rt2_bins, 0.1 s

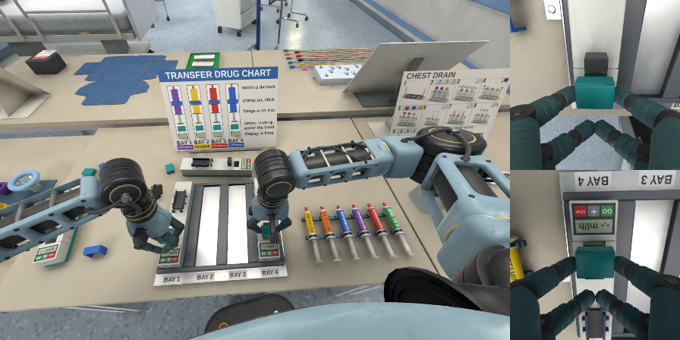R 326 -101 102, 0 0 -100, 18 98 0, 30, tips 19 -23 131, 19 24 131, -19 8 127, -19 -8 127. L 334 166 105, -16 3 -99, -17 -98 0, 30, tips 18 23 131, 19 -23 131, -19 -7 126, -19 6 126. Base. Camera 126 -17 611, 59 -14 -79, -24 -97 0

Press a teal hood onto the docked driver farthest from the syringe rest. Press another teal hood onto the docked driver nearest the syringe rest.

0 128 128 128 128 128 128 220 128 128 128 128 127 127 128 127 128 128 129 128 128 128 128 128 128 128 221 128 128 128 128 128 128 128 128 128 128 128 128 128 128 128
